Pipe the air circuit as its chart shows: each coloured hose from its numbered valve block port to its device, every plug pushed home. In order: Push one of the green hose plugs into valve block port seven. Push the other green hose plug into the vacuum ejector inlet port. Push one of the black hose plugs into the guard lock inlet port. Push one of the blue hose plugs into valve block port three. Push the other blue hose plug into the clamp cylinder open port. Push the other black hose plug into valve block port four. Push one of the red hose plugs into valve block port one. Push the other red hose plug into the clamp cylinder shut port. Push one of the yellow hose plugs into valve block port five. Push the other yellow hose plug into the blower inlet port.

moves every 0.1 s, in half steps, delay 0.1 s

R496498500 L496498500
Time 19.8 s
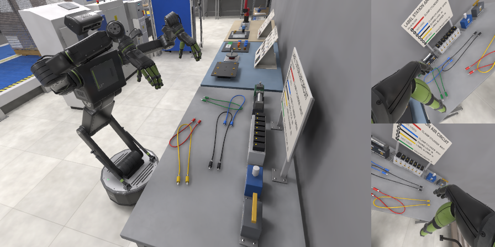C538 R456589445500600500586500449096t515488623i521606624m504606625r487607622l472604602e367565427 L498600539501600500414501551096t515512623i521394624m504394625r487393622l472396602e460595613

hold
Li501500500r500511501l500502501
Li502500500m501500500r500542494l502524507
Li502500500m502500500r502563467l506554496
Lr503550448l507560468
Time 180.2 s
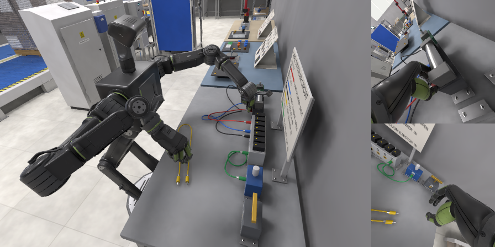C538 R486624368500600500593500464025t516527624i524566625m506566625r490540566l479539559e402598334 L584671499503600501471502404008t513464623i524439625m502442625r490457556l478459551e530595529

L495496504498502506500t500503500i502498500m503496501
L495492504t499505500i501496500m501494500
L495484504t500508500i499493499m501493499r500500503l500500503
L488470507498502499500i498493500m501496500r500501504l500501503
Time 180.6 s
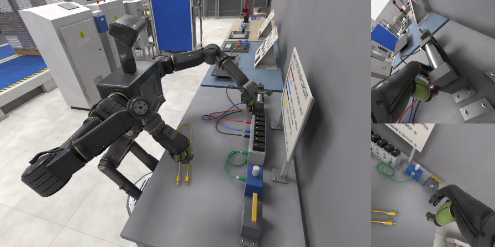C538 R486625367500600500593500464025t516527624i524566625m506566625r490540566l479539559e402598334 L583670500500600500470500405017t514468623i526436625m505436626r490457556l478459551e530594530

L480460509t501503501i498499500m501499500r500502507l501502506
L465452513500504500500r500501504l501501504
L450448518502510501500r500499503l500500503
L442450520500522500500r500500502l500500502
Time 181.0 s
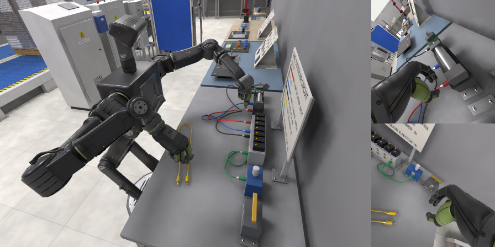C538 R486624368500600500593500464025t516527624i524566625m506566625r490540566l479539559e402598334 L578661502501600500467500406025t514473624i524433625m506433626r490459563l478460557e528589535

L440450519500534500500r500500502
L442452520499544502500
L446454518499552502500r500501501l501500501
L447456516501554503500r500501501
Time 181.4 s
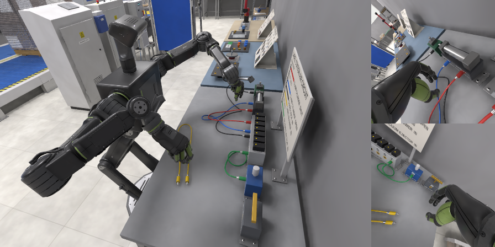C538 R486624368500600500593500464025t516527624i524566625m506566625r490540566l479539559e402598334 L565650506501600500442500418024t514473624i524433625m506433626r490459565l478460558e521582550

L447454516502556501500
L444454517500556500500r500500501
L444454517499556502500
L446454518499556502500
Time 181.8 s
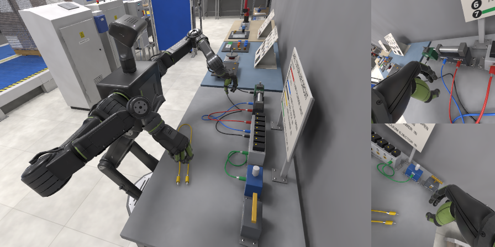C538 R486624368500600500593500464025t516527624i524566625m506566625r490540566l479539559e402598334 L553641509501600500414501450024t514473624i524433625m506433626r490460566l479460559e509581566

L447454516500556500500
L445454515500556500500
L445454515501554503500
L450456515499552502500
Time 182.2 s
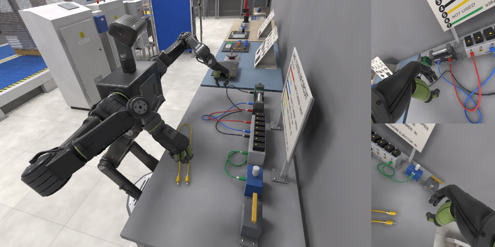C538 R486624368500600500593500464025t516527624i524566625m506566625r490540566l479539559e402598334 L540629512501600500400501495024t514473624i524434625m506433626r490460566l479460559e491590584

L454460513500548500500
L466472509500536500500
L480482506502524501500
L491490503
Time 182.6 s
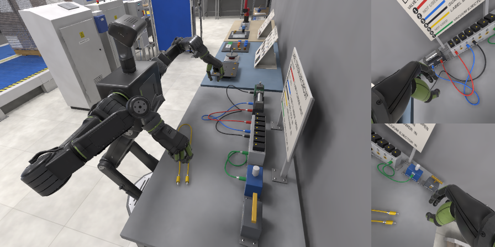C538 R486624368500600500593500464025t516527624i524566625m506566625r490540566l479539559e402598334 L533624514501600500402501521024t514473624i524434625m506433626r490460566l479460559e483597589

hold
L500498500499500502500
hold
hold
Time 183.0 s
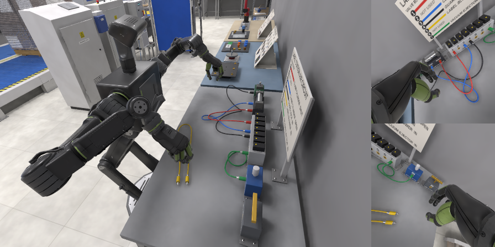C538 R486624368500600500593500464025t516527624i524566625m506566625r490540566l479539559e402598334 L532623515500600500403500524024t514473624i524433625m506433626r490460566l479460559e482598589

hold
hold
L501500498
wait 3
B500504500
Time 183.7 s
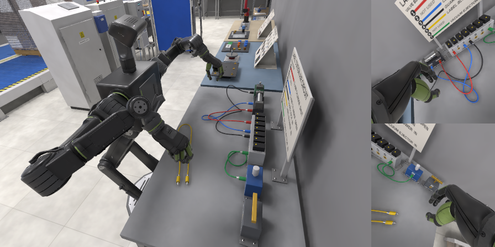C538 R486624368500600500593500464025t516527624i524566625m506566625r490540566l479539559e403598334 L532623515500600500403500523024t514473624i524433625m506433626r490460566l479460559e483597589

B500514500
B500528500
B500541500
B500549500
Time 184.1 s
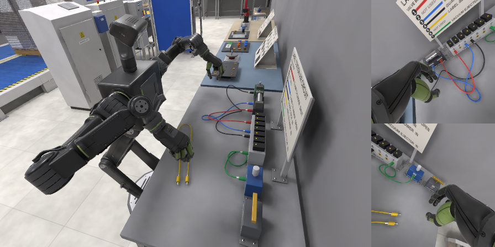C538 R487625372500600501593500464025t516527624i524566625m506566625r490540566l479539559e404597340 L534622518501600501403500524024t514473624i524433625m506433626r490460566l479460559e484598595

B500550500
B500544500
B500535500
B500521500
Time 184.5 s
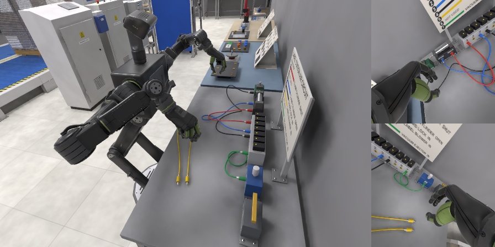C538 R495624397500600499593500464025t516527624i524566625m506566625r490540566l479539559e411598363 L542623544500600499403500523024t514473624i524433625m506433626r490460566l479460559e492597618

hold
hold
hold
hold
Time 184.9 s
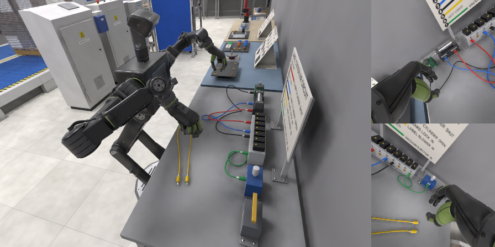C538 R496624398500600500593500464025t516527624i524566625m506566625r490540566l479539559e411598365 L542623545500600500403500524024t514473624i524433625m506433626r490460566l479460559e493597620

hold
hold
hold
hold
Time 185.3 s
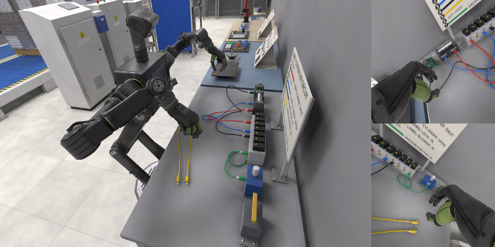C538 R496624399500600500593500464025t516527624i524566625m506566625r490540566l479539559e412597364 L542623545500600500403500523024t514473624i524433625m506433626r490460566l479460559e492597620

hold
R500506486500510500500
R503514473500520500500
R504528453500536500500
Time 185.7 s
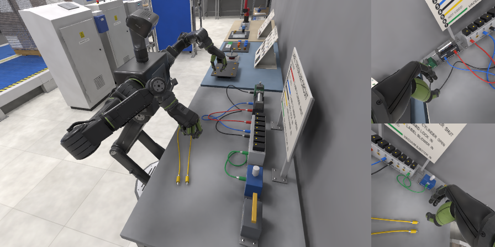C538 R496625397500600500592500461025t516527624i524566625m506566625r490540566l479539559e412598365 L542623545500600500403500523024t514473624i524433625m506433626r490460566l479460559e492597620

R507538433500548500500
R508544424500556500500
R509544420500560500500
R509546420500560500500
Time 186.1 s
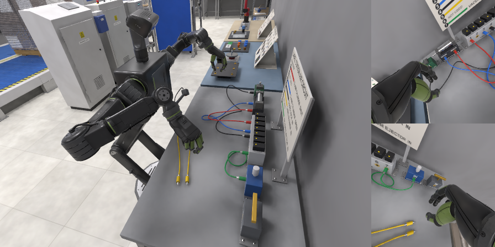C538 R498634382500600501571501429025t516527624i524566625m506566625r490540566l479539559e413599364 L542623545500600500403500523024t514473624i524433625m506433626r490460566l479460559e492597620

R506544428500560500500
R498538451498562499500
R492530476497562501500e543470496
R487524501499560502500
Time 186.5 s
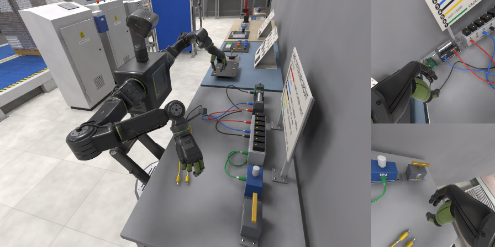C538 R498642369500600501537501407025t516527624i524566625m506566625r490540566l479539559e417597364 L542623545500600500403500523024t514473624i524433625m506433626r490460566l479460559e492597620

R481518519499560502500
R477518528499560502500
R477518528498560499500
R477518528500562500500
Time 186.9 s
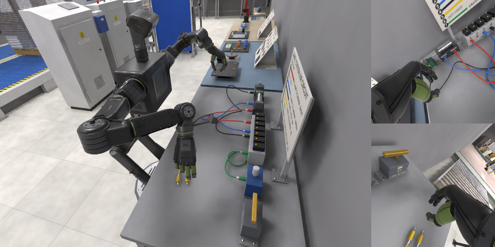C538 R494648372500600501486501401025t516527624i524566625m506566625r490540566l479539559e431590364 L542623545500600500403500523024t514473624i524433625m506433626r490460566l479460559e492597620

R477518528502562501500
R477518528500562500500e543488506
R478518526500560500500
R478518526502562501500
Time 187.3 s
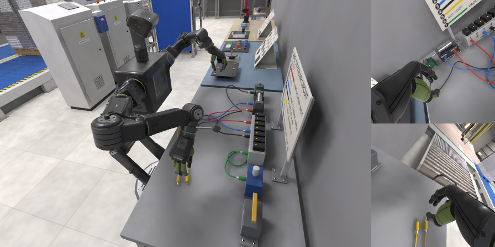C538 R490652378500600500448501415025t516527624i524566625m506566625r490540566l479539559e438589364 L542623545500600500403500523024t514473624i524433625m506433626r490460566l479460559e492597620

R477520528502562501500
R476520527500560500500
R477518525500560500500
R477518525500562500500
